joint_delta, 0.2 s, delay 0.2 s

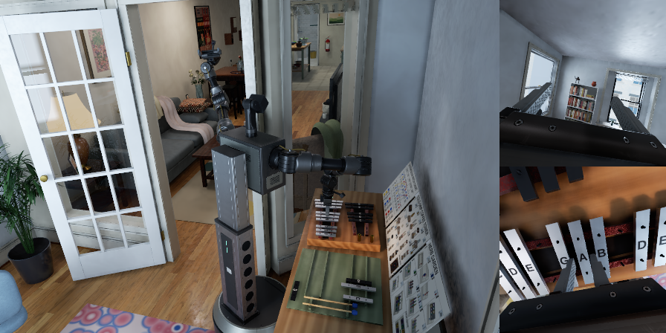R joints 81 39 -113 120 -68 -20 42, 407 -260 97, 0 1 -100, -81 -59 0, 28. L joints 125 50 -4 55 -60 80 139, 175 491 1026, -63 -71 33, -75 66 -3, 110. Torso joints 806. Base. Camera -1086 -1409 1241, 57 71 -40, 76 -64 -6

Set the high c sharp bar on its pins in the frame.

R504499502504494505506500 L501500500500500500500500 B500500500
